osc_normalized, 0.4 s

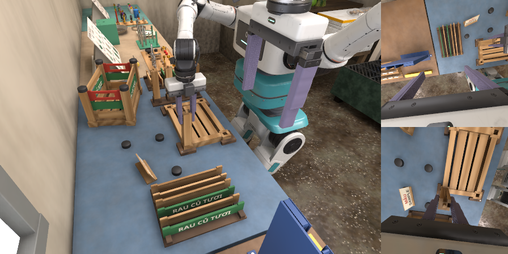R 439 126 152, 0 0 -100, -100 -2 0, 35. L 371 450 416, 0 0 -100, 0 -100 0, 128. Base. Camera 632 771 667, -24 -73 -64, -95 31 -1

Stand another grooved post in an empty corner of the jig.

[0.001, 0.000, 0.049, 0.000, 0.000, 0.000, 0.27, 0.000, 0.000, 0.000, 0.000, 0.000, 0.000, -1.00, 0.000, 0.000, 0.000]
